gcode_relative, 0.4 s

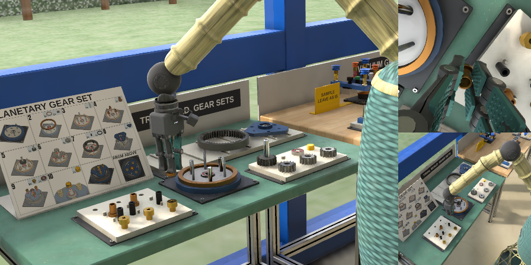R 744 -19 106, 0 0 -100, -5 100 0, 13. Camera -224 1076 615, 59 -75 -28, -79 -61 -6

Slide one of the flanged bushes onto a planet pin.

G91 G1 X-30.0 Y-66.3 Z15.2 A0.5 B-0.1 C14.5 S7.0
